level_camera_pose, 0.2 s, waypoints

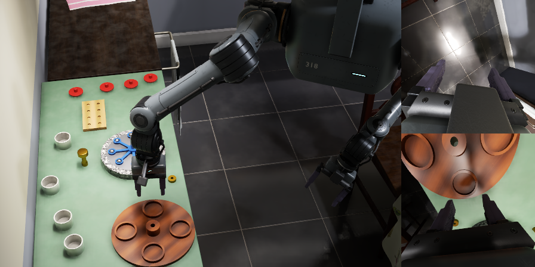R -144 1265 1129, 0 100 0, -100 0 -7, 58. L 396 1404 1242, -45 89 -12, -82 -35 46, 94. Base. Camera 2193, 0 68 74, 100 0 0
R464816532500600500400500493058 L599851560455589488418465546094 B500500500

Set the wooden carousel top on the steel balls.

R465816520500600500400500493058
